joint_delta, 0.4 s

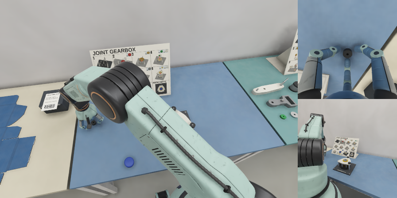R joints -42 55 72 -5 50 -30, 447 422 18, -1 0 -100, 26 97 0, 40, tips 0 -28 146, 24 14 147, -24 14 147. Torso joints 306. Base. Camera 43 197 700, 59 -11 -80, -18 -98 0

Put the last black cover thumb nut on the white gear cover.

R500500500500500500487t500507501i493496500m507496500 B500500500
